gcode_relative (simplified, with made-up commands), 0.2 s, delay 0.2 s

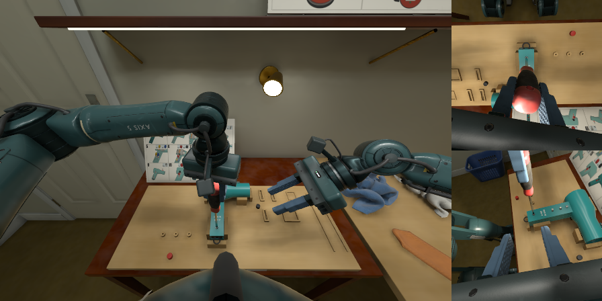R 326 -119 978, 0 77 -64, 100 0 0, 42. L 342 29 977, 0 0 -100, 25 97 0, 31. Base. Head 0 38. Camera 116 0 1290, 79 0 -61, 0 -100 0

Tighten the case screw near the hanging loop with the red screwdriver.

T2 G91 G1 X0.0 Y0.0 Z0.0 A0.0 B0.1 C-23.4 S0.0
